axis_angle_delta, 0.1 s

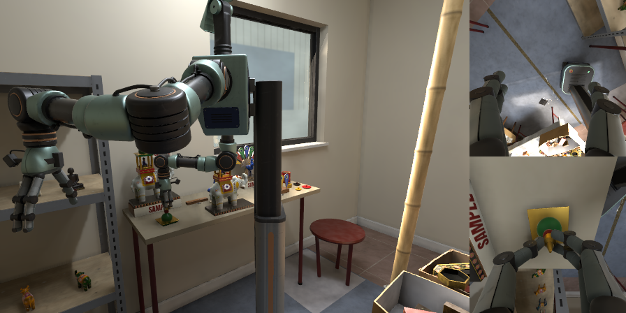R 391 -246 84, 0 0 -100, -67 74 0, 9, tips 0 -13 145, 12 13 146, -12 13 146. L 405 449 338, 1 -1 -100, 0 -100 1, 126, tips 0 75 145, 12 -74 147, -12 -74 147. Base. Camera -54 976 550, 7 -98 -17, -100 -7 -2

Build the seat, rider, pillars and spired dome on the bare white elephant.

right position: -0.1 0.0 -0.2; rotation: 0.00 0.00 -1.00 30.8; gripper: 0.0; thumb: 0.0 2.2 -1.1; index: 0.0 -1.7 -0.8; middle: 0.0 -1.7 -0.7
left position: 0.0 0.0 0.0
base: 0.0 0.0 0.0
